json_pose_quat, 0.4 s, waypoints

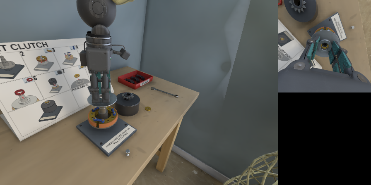R 836 -295 153, 0 -1 -100, 5 100 -1, 40. Camera 804 76 375, -20 -84 -50, -98 18 10
{"arm": {"position": [0.836, -0.295, 0.153], "rotation": [0.000, -0.027, -1.000, 0.003], "gripper": 0.040}}

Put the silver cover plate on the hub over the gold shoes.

{"arm": {"position": [0.837, -0.295, 0.149], "gripper": 0.035}}
